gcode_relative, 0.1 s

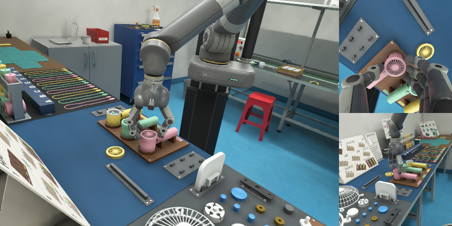R 485 -191 86, -2 1 -100, 14 -99 -1, 58, tips 0 -42 176, 30 34 178, 0 39 178, -30 35 178. Base. Camera 1206 -52 502, -90 -10 -42, -16 98 12

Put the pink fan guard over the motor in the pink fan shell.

G91 G1 X0.0 Y0.0 Z0.0 A0.0 B0.0 C0.0 S55.9
M100 (middle) 0.0 2.0 1.0
